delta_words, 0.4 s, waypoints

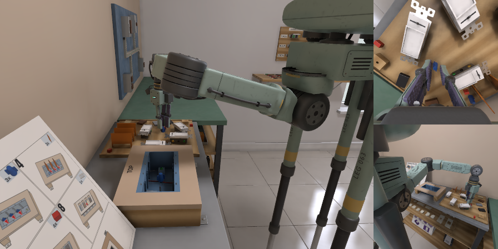R -93 358 912, 0 100 0, -61 0 -79, 20. Base. Camera 405, 1 37 93, 100 -2 0

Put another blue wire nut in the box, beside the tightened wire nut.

R down 6 tipaway 0 B500499500
